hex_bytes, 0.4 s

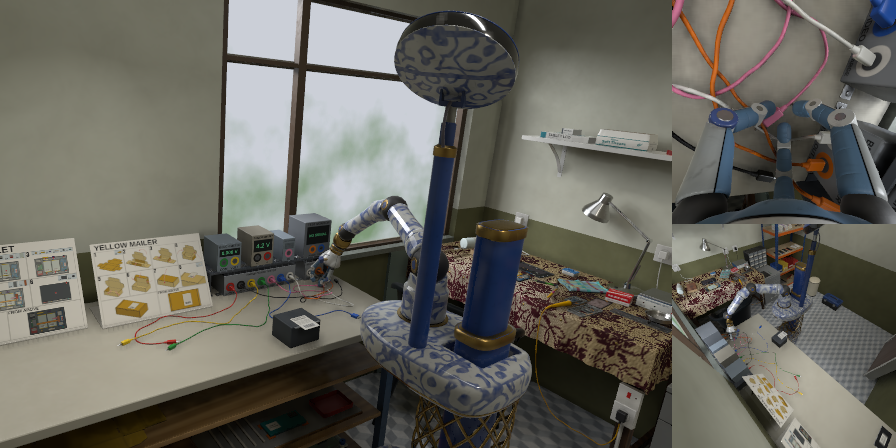R -6 792 1990, -41 91 0, -44 -19 88, 23, tips 0 -20 146, 17 10 146, -17 10 146. Base. Camera 818, 2 26 97, 100 -9 0

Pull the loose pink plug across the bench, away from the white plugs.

7D37E585A800800800DDE80082A7FE7DE7ED8018277EB804800800800
